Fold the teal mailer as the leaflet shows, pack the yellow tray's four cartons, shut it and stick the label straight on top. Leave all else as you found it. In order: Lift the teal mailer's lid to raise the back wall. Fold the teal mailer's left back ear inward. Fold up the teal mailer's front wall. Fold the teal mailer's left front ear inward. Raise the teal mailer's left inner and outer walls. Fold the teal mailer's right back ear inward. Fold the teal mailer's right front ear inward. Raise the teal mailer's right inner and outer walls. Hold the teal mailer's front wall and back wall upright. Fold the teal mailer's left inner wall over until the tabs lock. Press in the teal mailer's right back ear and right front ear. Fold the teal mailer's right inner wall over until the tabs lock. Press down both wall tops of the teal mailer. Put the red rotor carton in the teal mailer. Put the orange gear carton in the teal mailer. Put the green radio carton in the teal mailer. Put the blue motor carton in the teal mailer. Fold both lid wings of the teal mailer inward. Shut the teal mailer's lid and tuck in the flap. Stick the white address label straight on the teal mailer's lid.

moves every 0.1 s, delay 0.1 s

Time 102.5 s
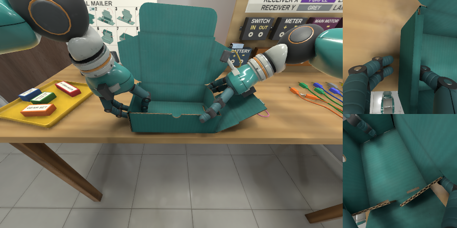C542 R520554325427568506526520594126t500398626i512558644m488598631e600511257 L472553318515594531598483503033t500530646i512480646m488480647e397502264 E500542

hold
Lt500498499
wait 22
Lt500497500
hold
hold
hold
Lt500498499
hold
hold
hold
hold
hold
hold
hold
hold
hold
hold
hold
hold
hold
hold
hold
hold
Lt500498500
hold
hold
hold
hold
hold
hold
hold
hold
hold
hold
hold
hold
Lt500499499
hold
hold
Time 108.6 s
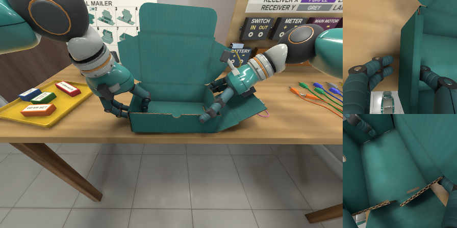C542 R520554325427568506526520594126t500398626i512558644m488598631e600511257 L472553318515594531598483503033t500531645i512480646m488480647e397502264 E500542

hold
hold
Lt500498500
Lt500497500
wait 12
Lt500497499
hold
hold
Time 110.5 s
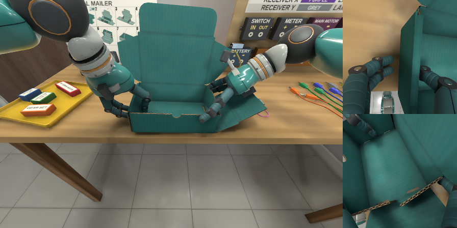C542 R520554325427568506526520594126t500398626i512558644m488598631e600511257 L472553318515594531598483503033t500530645i512480646m488480647e397502264 E500542

Lt500498499
hold
hold
hold
Lt500498500
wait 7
L501502500500500503500
L501504500500500507500t500499500
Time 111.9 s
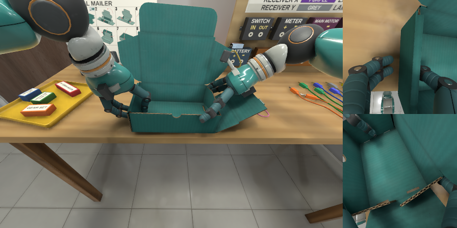C542 R520554325427568506526520594126t500398626i512558644m488598631e600511257 L472554318514594531599485503033t500530645i512480646m488480647e398502265 E500542

L501505500500500508500
L500505501500500508500
hold
L500501500
hold
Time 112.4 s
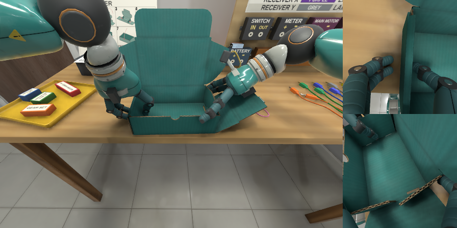C542 R520555325427568506526520594126t500398626i512557644m488598631e600511257 L472556318504595531600495503033t500531646i512480646m488480647e402502268 E500542

Lt500498500
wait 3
Lt500498499
Ri500482503
hold
hold
Rt500502502i500488501
Rt500503502i500491500
